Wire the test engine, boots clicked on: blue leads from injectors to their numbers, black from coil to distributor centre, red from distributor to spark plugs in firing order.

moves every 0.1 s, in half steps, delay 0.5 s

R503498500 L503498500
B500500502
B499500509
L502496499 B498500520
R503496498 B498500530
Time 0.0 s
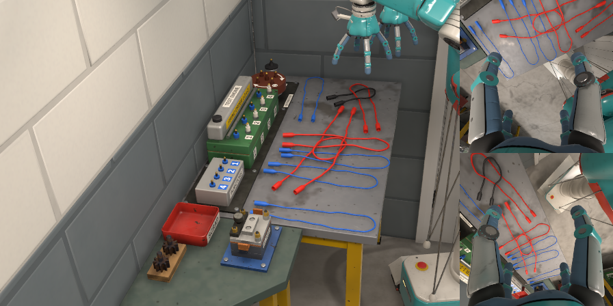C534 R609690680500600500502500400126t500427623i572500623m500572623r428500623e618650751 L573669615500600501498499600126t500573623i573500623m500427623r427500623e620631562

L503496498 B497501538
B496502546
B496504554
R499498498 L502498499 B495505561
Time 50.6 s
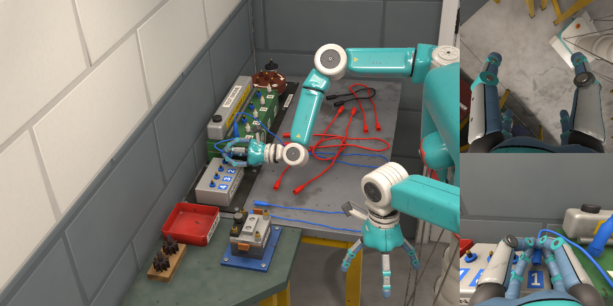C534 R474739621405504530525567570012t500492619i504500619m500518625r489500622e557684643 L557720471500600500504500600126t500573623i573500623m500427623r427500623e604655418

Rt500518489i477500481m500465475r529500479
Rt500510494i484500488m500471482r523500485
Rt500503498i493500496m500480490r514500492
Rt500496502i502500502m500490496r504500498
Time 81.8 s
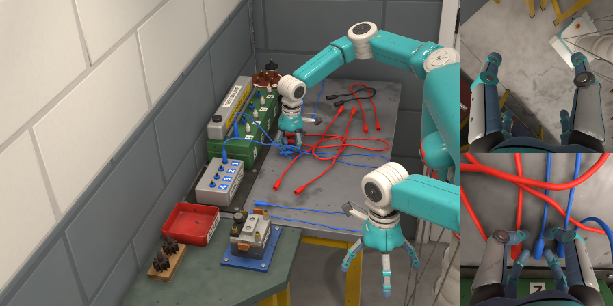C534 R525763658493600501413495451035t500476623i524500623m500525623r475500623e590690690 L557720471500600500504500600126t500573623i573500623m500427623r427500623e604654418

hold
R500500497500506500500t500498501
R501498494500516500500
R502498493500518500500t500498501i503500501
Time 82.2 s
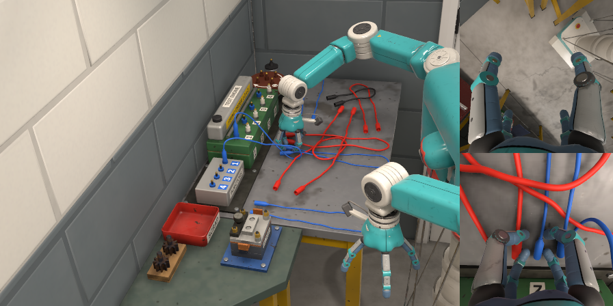C534 R525763657493600502413495451035t500476623i524500623m500525623r475500623e590689690 L557720471500600500504500600126t500573623i573500623m500427623r427500623e604654418

R501498494500516500500
R501498494500512500500
hold
hold
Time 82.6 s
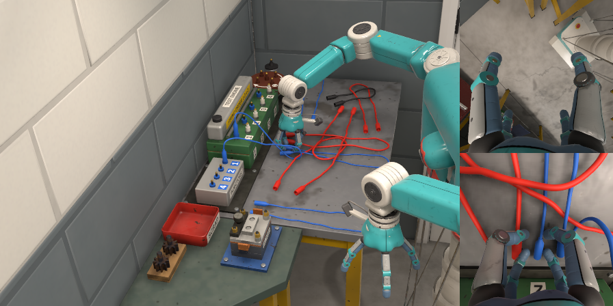C534 R525763657493600502411495454035t500476623i524500623m500525623r475500623e590689690 L557720471500600500504500600126t500573623i573500623m500427623r427500623e604654418

R500500500t500502500i499500500m500499500r502500500
R500502500t500506500i495500500m500496501r505500500
Rr505500500
Rt500506500i494500500m500495500r505500500
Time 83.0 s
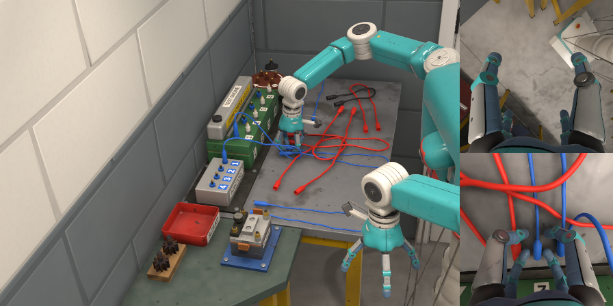C534 R525763656494600503407495464036t500475624i525500623m500525623r475500623e589690689 L557720471500600500504500600126t500573623i573500623m500427623r427500623e604654418

Rt500506500i494500500m500494500r505500500
Rt500506500i494500500m500494500r505500500
Rt500506500i494500500m500494500r505500500
Rt500506500i494500500m500499500r501500500
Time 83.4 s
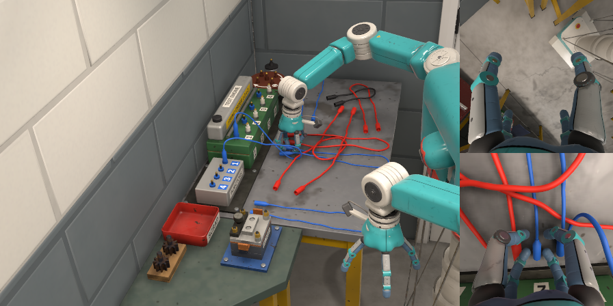C534 R525763656494600502407495464032t500478624i523500623m500523623r478500623e589690689 L557720471500600500504500600126t500573623i573500623m500427623r427500623e604654418

R501502502t500506500i494500500m500499499
Ri494500500
Rt500505498i493500497m500491497r508500497
Rt500514492i481500489m500478489r521500489
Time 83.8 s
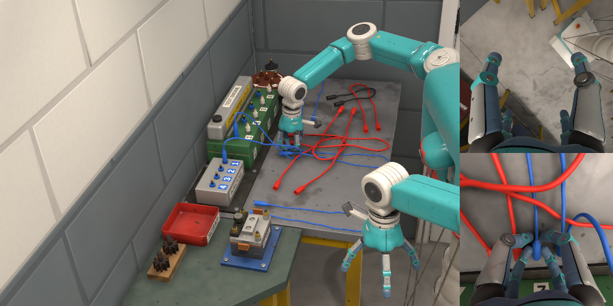C534 R525763656494600502407495464019t500485624i517500623m500518624r483500624e589690689 L557720471500600500504500600126t500573623i573500623m500427623r427500623e604654418

Rt500521486i471500479m500468480r531500480
Rt500523484i469500476m500466476r532500477
Rm500467477
Ri471500477m500468477r531500478
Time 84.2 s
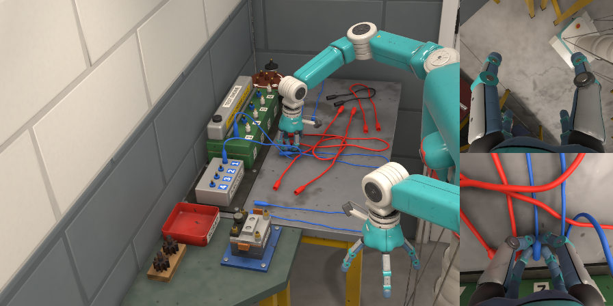C534 R525763656494600502407495464015t500489624i512500624m500518624r483500624e589690689 L557720471500600500504499600126t500573623i573500623m500427623r427500623e604654418

R501500502t500521485
R501488502501500502500
R500472500502494503500
R496454501506480508500
R494446502510464513500
R488444501516450518500
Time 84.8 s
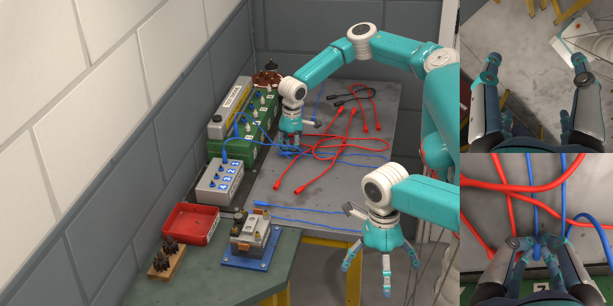C534 R525763656494600502407495464010t500491623i510500623m500515623r486500623e589690689 L557720471500600500504500600126t500573623i573500623m500427623r427500623e604654418

R484446502521442521500
R484452502526438521500e516472508
R484456502529438518500e511474504
R484460502532438519500
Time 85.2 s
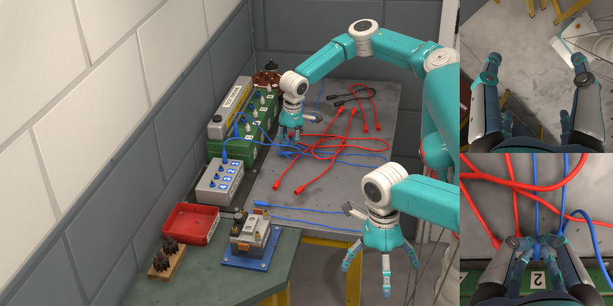C534 R524756656489599505411493454010t500491623i510500623m500515623r486500623e590687690 L557720471500600500504500600126t500573623i573500623m500427623r427500623e604654418

R484464502535438516500
R482466503539440515500
R482466503542444516500
R482468503545446513500
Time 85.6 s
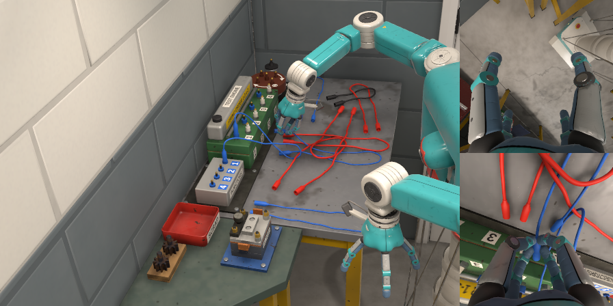C534 R521746657471595513441492420010t500491623i510500623m500515623r486500623e593682692 L557720471500600500504500600126t500573623i573500623m500427623r427500623e604654418

R482470503550446512500
R481470502551448511500
R481470502553452510500
R481470505557454509500
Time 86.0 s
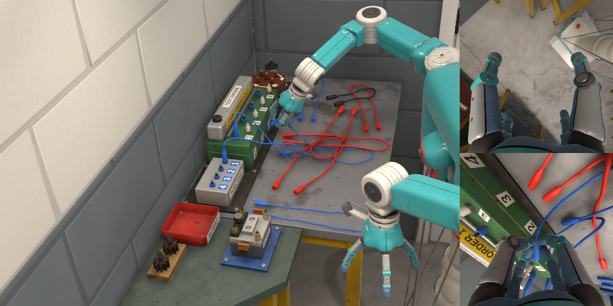C534 R516738658452585520482513402010t500491623i510500623m500515623r486500623e596678693 L557720471500600500504500600126t500573623i573500623m500427623r427500623e604654418

R481470505559456508500
R480470503562460508500e494488495
R480472503563464507500e488492491
R477472503565468506500
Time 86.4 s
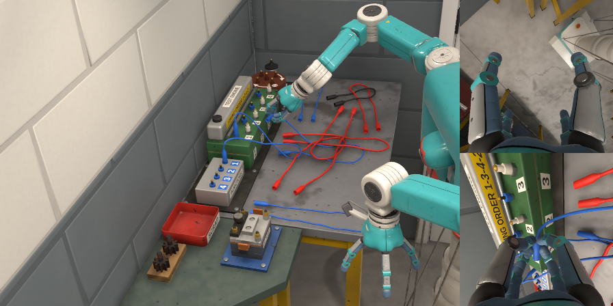C534 R511732658435571528517549414010t500491623i510500622m500515623r486500623e596677693 L557720471500600500504500600126t500573623i573500623m500427623r427500623e604654418

R475470504566470505500
R474470505568474504500
R471472505568478504500
R465474507568482504500
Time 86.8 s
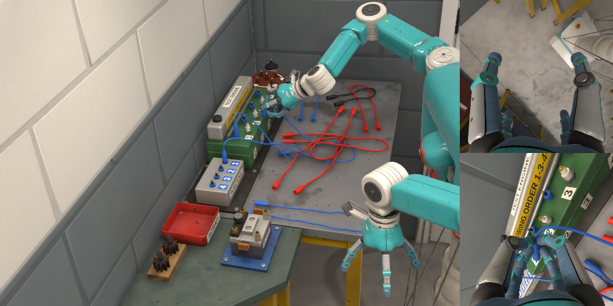C534 R507725659422553533535581453010t500491623i510500622m500515623r486500623e596675692 L557720471500600500504500600126t500573623i573500623m500427623r427500623e604654418

R460480507567484502500
R462498506561488501500
R468516504551492501500
R482526503537496502500e475514484
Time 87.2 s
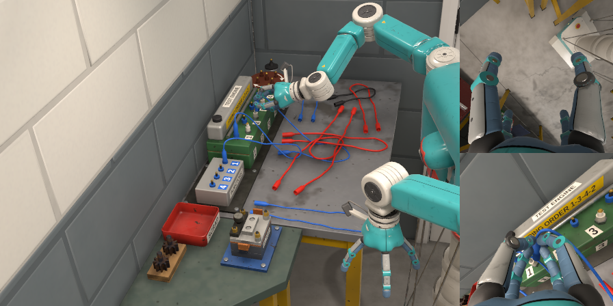C534 R501719660413532537537593506010t500491623i509500622m500515623r486500623e593675691 L557720471500600500504500600126t500573623i573500623m500427623r427500623e604654418

R496522501523498500500e484510489
R502510499510500500500
hold
hold
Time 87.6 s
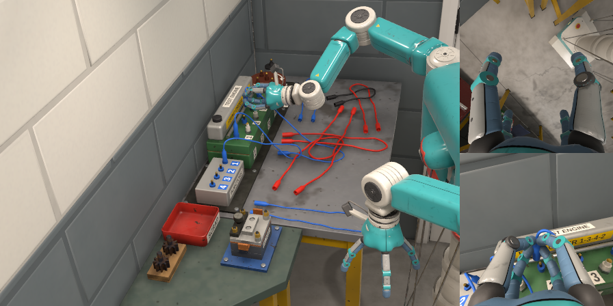C534 R492717662409512539533579552010t500491623i509500622m500515623r486500623e587676687 L557720471500600500504500600126t500573623i573500623m500427623r427500623e604654418

hold
R500506500
R500516500499500498500
R502520499
